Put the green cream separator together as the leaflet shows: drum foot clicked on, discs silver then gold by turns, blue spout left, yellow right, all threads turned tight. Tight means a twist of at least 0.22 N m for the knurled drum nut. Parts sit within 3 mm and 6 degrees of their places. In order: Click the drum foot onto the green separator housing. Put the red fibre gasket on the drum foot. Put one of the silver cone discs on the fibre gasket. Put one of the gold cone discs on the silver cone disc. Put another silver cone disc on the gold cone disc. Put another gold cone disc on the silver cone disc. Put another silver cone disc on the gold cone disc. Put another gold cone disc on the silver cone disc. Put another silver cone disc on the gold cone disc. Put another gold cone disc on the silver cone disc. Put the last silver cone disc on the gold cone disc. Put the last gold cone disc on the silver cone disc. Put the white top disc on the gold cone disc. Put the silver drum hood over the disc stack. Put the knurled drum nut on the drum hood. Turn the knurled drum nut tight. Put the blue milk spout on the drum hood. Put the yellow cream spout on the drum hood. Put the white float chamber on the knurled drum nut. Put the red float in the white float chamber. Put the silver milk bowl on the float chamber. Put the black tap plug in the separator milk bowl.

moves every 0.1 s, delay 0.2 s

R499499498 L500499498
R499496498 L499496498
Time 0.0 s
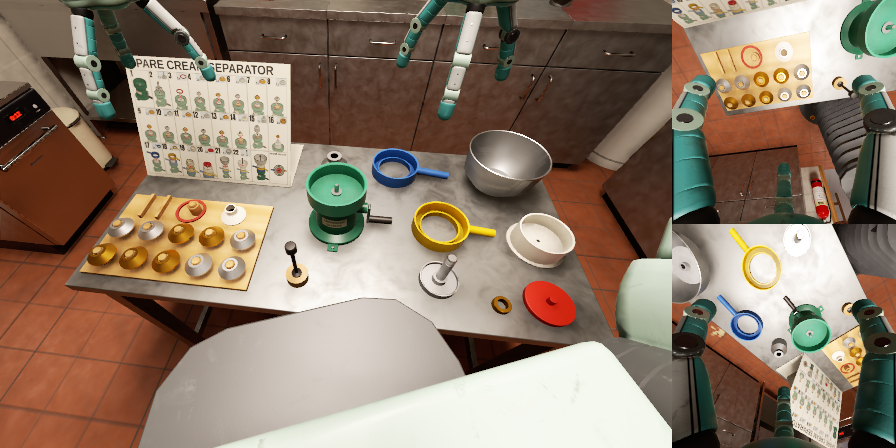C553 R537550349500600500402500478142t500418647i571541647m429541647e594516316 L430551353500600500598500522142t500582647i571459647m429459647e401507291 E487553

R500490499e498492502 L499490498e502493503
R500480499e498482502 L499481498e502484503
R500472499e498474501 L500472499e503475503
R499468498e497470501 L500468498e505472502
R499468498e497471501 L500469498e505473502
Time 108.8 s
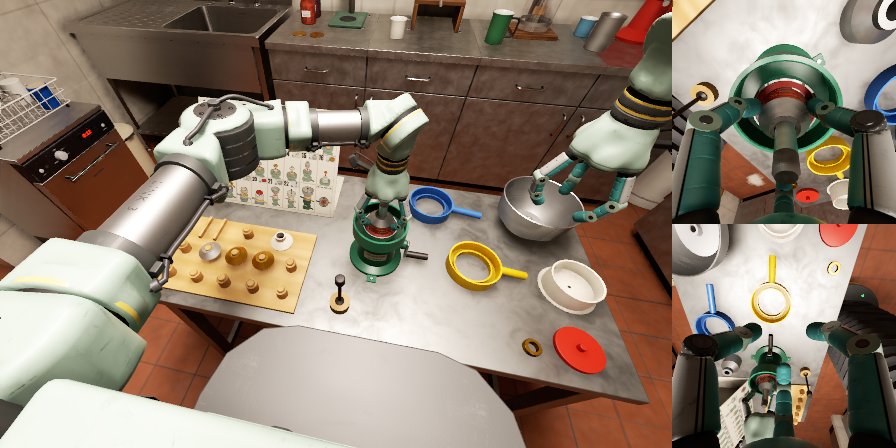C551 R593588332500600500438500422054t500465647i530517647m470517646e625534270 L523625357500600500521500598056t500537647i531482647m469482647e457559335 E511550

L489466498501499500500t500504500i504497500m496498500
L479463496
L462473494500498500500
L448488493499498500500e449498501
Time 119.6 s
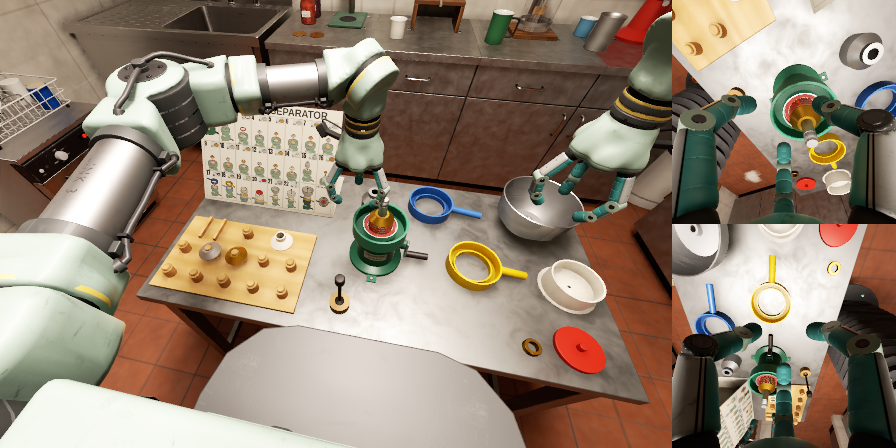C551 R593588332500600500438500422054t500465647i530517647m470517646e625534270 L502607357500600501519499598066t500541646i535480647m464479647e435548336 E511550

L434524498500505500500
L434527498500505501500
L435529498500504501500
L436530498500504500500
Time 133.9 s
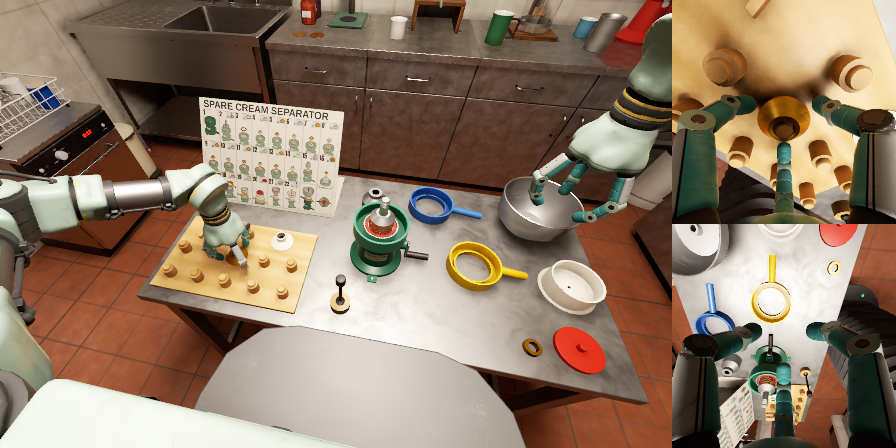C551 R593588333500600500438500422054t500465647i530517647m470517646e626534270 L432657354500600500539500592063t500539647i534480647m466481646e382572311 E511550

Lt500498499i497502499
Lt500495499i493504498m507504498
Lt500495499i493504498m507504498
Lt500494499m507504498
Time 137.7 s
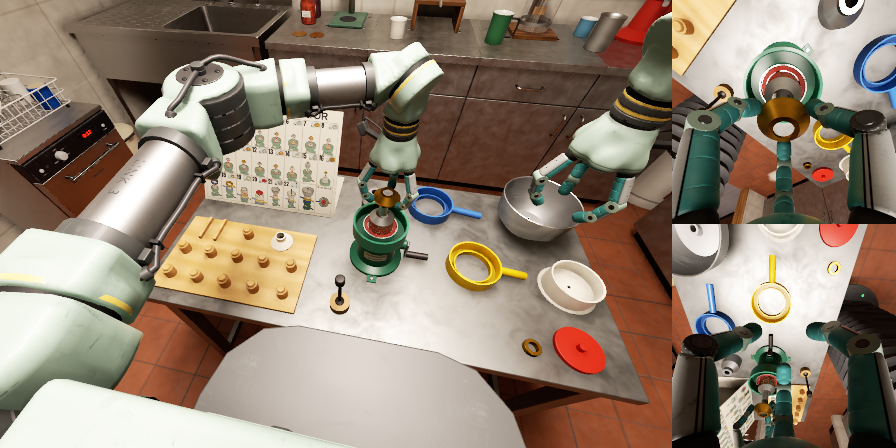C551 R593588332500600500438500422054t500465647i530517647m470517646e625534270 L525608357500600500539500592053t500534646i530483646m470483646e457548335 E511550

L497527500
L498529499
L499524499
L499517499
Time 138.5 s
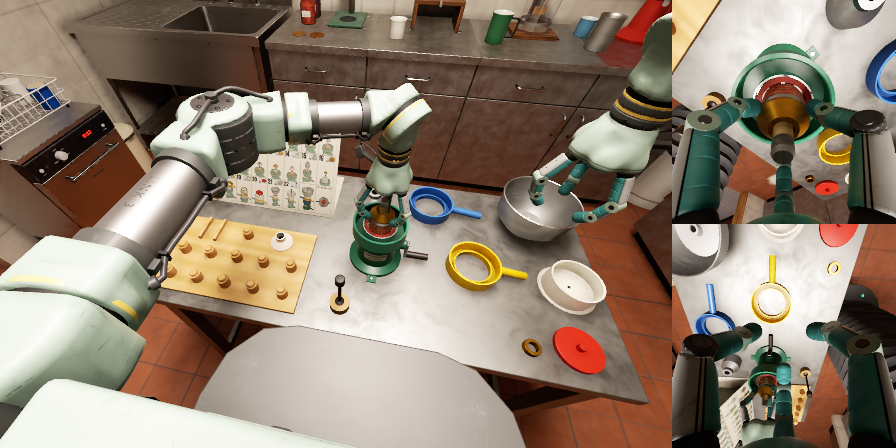C551 R593588332500600500438500422054t500465647i530517647m470517646e625534270 L524623358500600500539500592053t500534646i530483646m470483646e457558335 E511550

hold
hold
hold
L498499499
L497499499
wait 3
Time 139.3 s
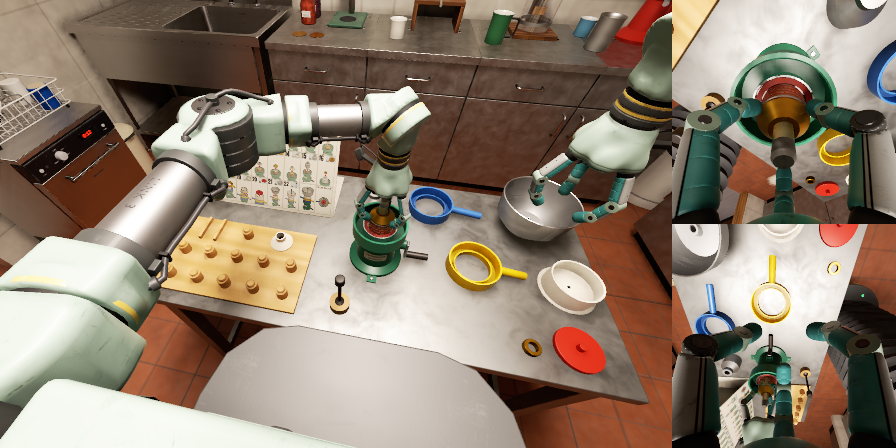C551 R593588332500600500438500422054t500465647i530517647m470517646e625534270 L524623357500600500539500592053t500534646i530483646m470483646e456558335 E511550

L498498499500499501500t500496499i495502499m505504499
L498498499500498501500t500499500i498501500m502501500
L499498499500497500500t500501500i501500500m499500500
L499497499500497500500t500502500i502499500m498499500
L498489499t500503500i503498500m497498500
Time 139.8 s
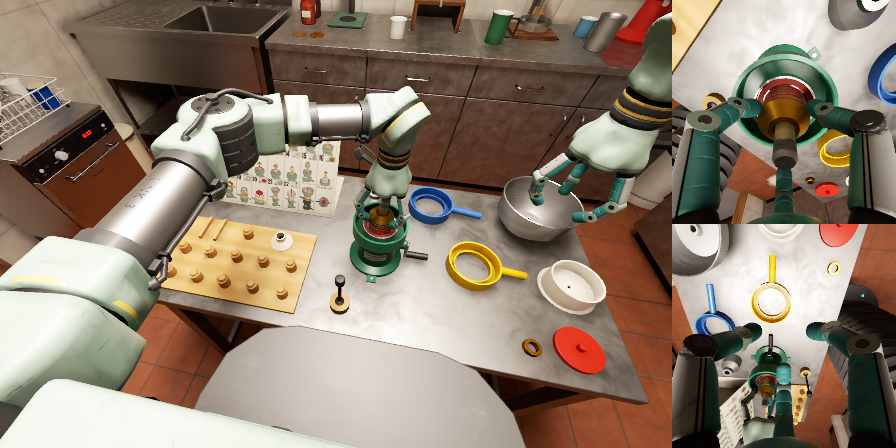C551 R593588332500600500438500422054t500465647i530517647m470517646e625534270 L523623357499600500538500593054t500535647i530482646m469483647e457558335 E511550

L497478499t500504500i504498500m497498500
L490466500t500505500i504498500m497498500
L480461501
L463466504
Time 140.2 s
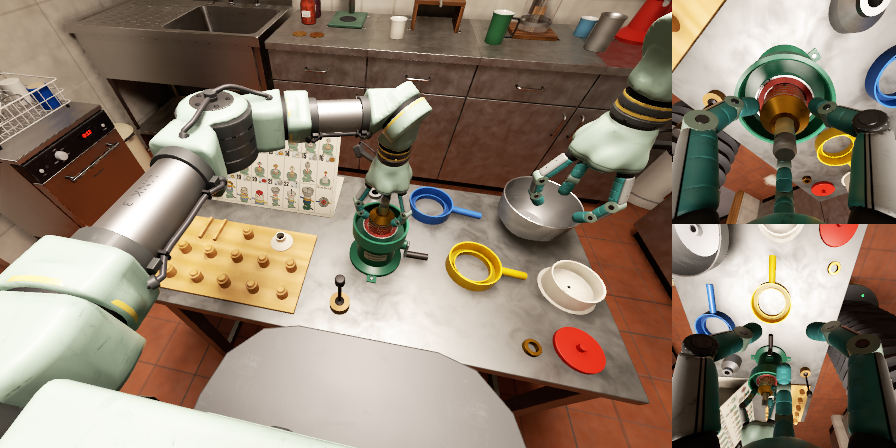C551 R593588332500600500438500422054t500465647i530517647m470517646e625534270 L523618357499600500536500593061t500539647i534481646m466481647e456553335 E511550

L449478505m499499500
L439495507500501500500
L435509507
L436522507499502500500
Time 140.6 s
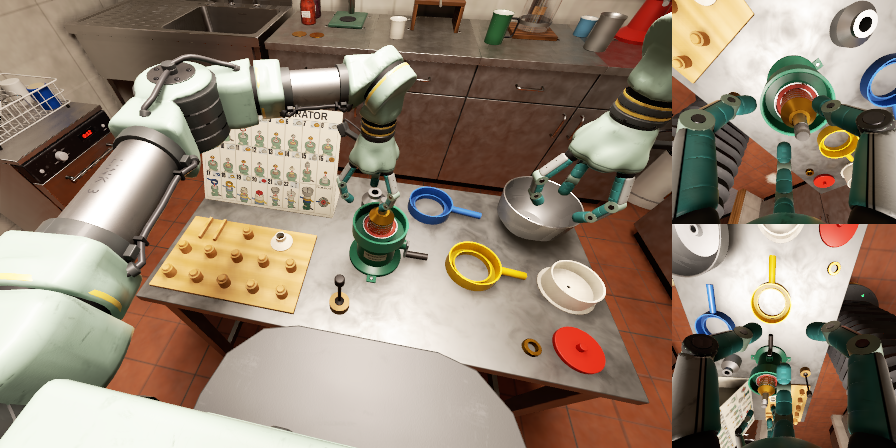C551 R593588332500600500438500422054t500465647i530517647m470517646e625534270 L510608360500600500536500593066t500541647i536480646m465480647e440547336 E511550

L439529507
L443536506
L445539506500501500500
L448544505
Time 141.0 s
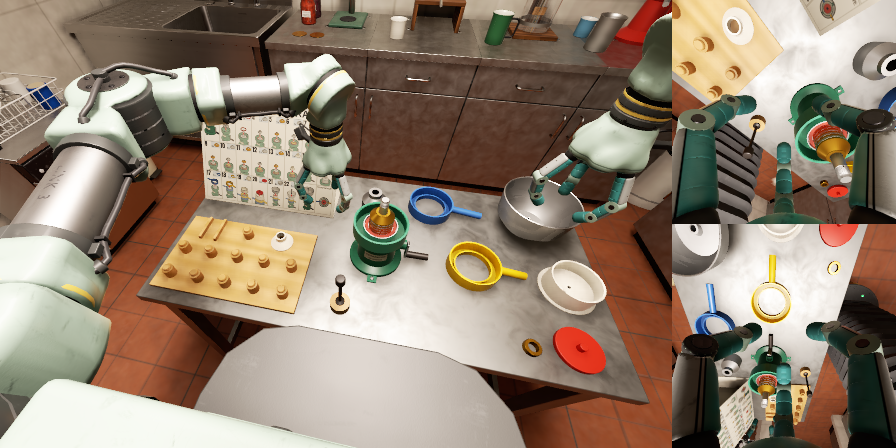C551 R593588332500600500438500422054t500465647i530517647m470517646e626534270 L488616363500600500538500593066t500541647i536480646m464479647e422553334 E511550

L451547505501501500500
L457548505
L463546504501501500500
L472537503500501500500
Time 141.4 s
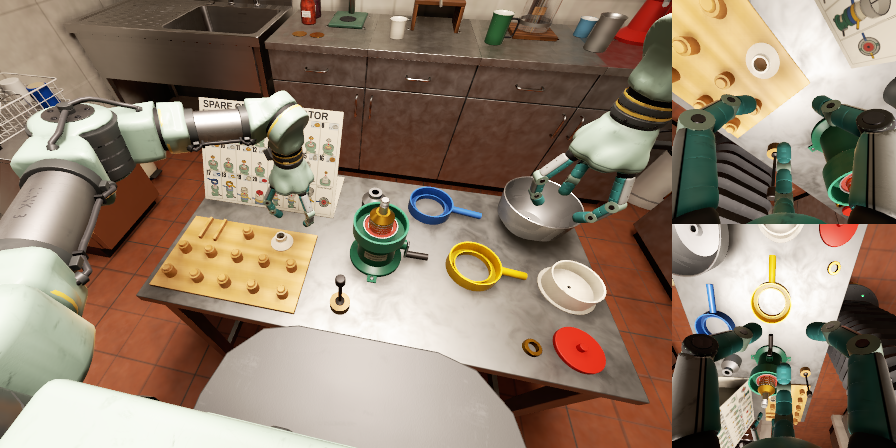C551 R593588332500600500438500422054t500465647i530517647m470517646e626534270 L470633365500600500539500592066t500541647i536480646m464479647e409562329 E511550

L480527501
L490514500
hold
L499500499
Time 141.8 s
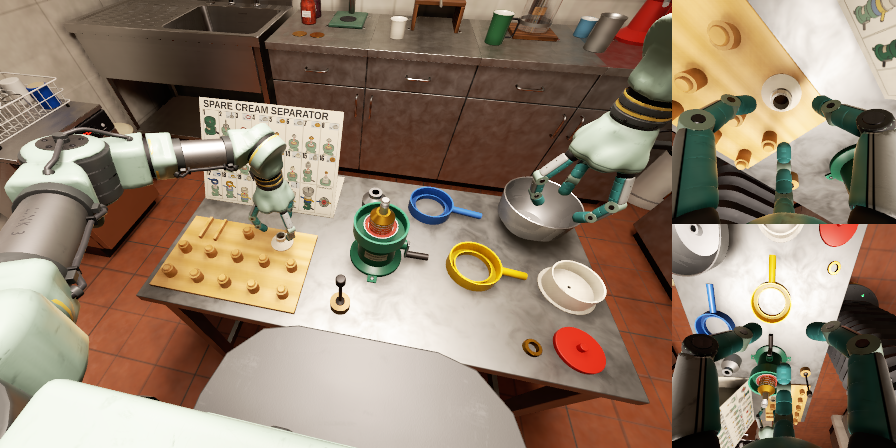C551 R593588332500600500438500422054t500465647i530517647m470517646e626534270 L460646367500600500540500592066t500541647i536480646m464479647e405568327 E511550

hold
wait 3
L501498499
hold
hold
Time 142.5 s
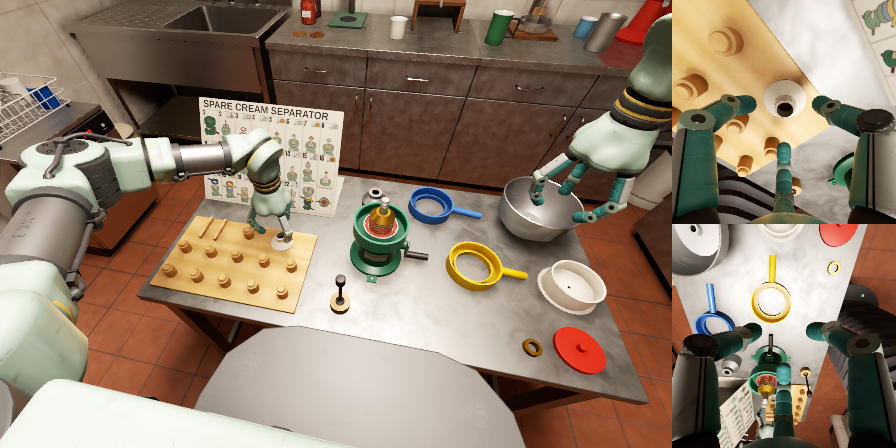C551 R593588332500600500438500422054t500465647i530517647m470517646e626534270 L460647367500600500540500592066t500541647i536480646m464479647e405568327 E511550

L500499499
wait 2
L499504499t500492500i493504500m507504500
L500510498t500498500i498501500m502501500
L500515498t500495499i493504499m507504499
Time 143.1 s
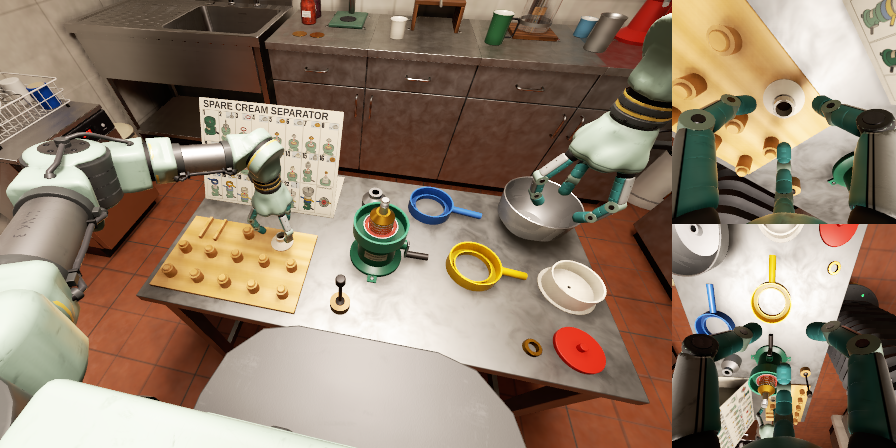C551 R593588332500600500438500422054t500465647i530517647m470517646e626534270 L460647367500600500540500592063t500540647i534480646m466480647e405568327 E511550

L500516499t500495500i496502500m504503500
L499514499t500495500
L499511499t500496500i497502500m503502500
Lt500499500i498501500
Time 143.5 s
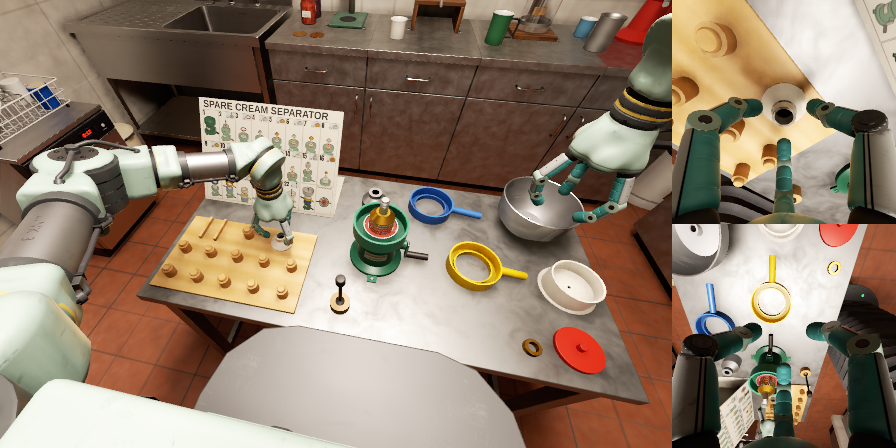C551 R593588332500600500438500422054t500465647i530517647m470517646e626534270 L460653367500600500540500592050t500533646i529484646m471484646e406572326 E511550

Lt500496499i494503498m506503498
L500499499t500499500i499500500m501500500
Lt500496499i495502499m505502499
Lt500500501i500500501m500500501
